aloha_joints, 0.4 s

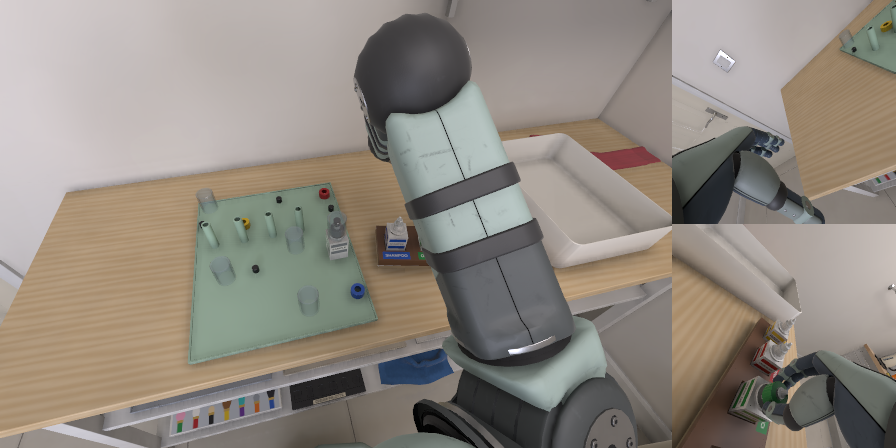R joints 134 2 -28 103 21 -50 104, 375 -460 104, 1 0 -100, -79 -61 -1, 21, tips 13 22 104, 20 55 105, 5 56 105, -8 36 47. L joints 158 -8 -42 124 -39 -5 -15, 457 326 204, 0 0 -100, -100 0 0, 81, tips 13 10 103, 18 -89 104, 3 -89 105, -11 -90 102. Torso joints 668. Base. Head -33 48. Camera 120 -43 599, 56 -36 -75, -54 -84 0
[2.756, -0.139, -0.732, 2.163, -0.681, -0.091, -0.258, 1.00, 0.013, 0.010, 0.103, 0.018, -0.089, 0.104, 0.003, -0.089, 0.105, -0.011, -0.090, 0.102, 2.336, 0.026, -0.486, 1.796, 0.363, -0.879, 1.816, 0.26, 0.013, 0.022, 0.104, 0.020, 0.055, 0.105, 0.005, 0.056, 0.105, -0.008, 0.036, 0.047, 0.668, 0.000, 0.000, 0.000, -0.574, 0.845]

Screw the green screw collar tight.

[2.756, -0.138, -0.732, 2.163, -0.681, -0.091, -0.259, 1.00, 0.013, 0.010, 0.103, 0.018, -0.089, 0.104, 0.003, -0.089, 0.105, -0.011, -0.090, 0.102, 2.279, 0.287, -0.386, 1.488, 0.526, -1.321, 2.246, 0.08, 0.015, 0.041, 0.099, 0.018, 0.045, 0.102, 0.005, 0.046, 0.101, -0.008, 0.035, 0.047, 0.668, 0.000, 0.000, 0.000, -0.574, 0.845]
